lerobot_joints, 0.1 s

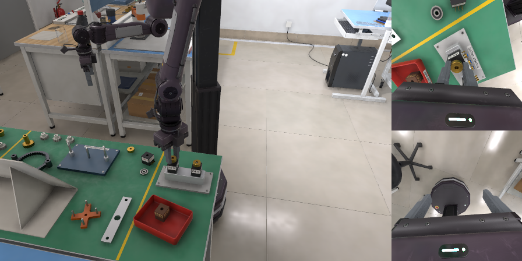R joints -2 1 -18 98 6 -96 12, 427 -119 937, 0 0 -100, 0 -100 0, 110. L joints 12 100 -88 108 -14 -8 35, 135 497 901, 0 0 -100, -85 -53 0, 24. Torso joints 930. Base. Camera 233 1232 1560, -19 -78 -59, -97 23 1
{"right_j1.pos": -1.5, "right_j2.pos": 1.1, "right_j3.pos": -18.0, "right_j4.pos": 97.5, "right_j5.pos": 6.2, "right_j6.pos": -95.7, "right_j7.pos": 11.8, "right_grip.pos": 100, "left_j1.pos": 11.8, "left_j2.pos": 99.8, "left_j3.pos": -87.7, "left_j4.pos": 107.7, "left_j5.pos": -14.2, "left_j6.pos": -7.9, "left_j7.pos": 34.6, "left_grip.pos": 22, "t1.pos": 930.3, "forward.pos": 0.0, "left.pos": 0.0, "turn_left.pos": 0.0}

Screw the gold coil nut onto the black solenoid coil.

{"right_j1.pos": -1.5, "right_j2.pos": 1.1, "right_j3.pos": -18.0, "right_j4.pos": 97.5, "right_j5.pos": 6.3, "right_j6.pos": -95.8, "right_j7.pos": 11.8, "right_grip.pos": 100, "left_j1.pos": 9.2, "left_j2.pos": 99.5, "left_j3.pos": -85.4, "left_j4.pos": 107.6, "left_j5.pos": -13.8, "left_j6.pos": -7.9, "left_j7.pos": 5.9, "left_grip.pos": 0, "t1.pos": 930.1, "forward.pos": 0.0, "left.pos": -0.1, "turn_left.pos": 0.0}
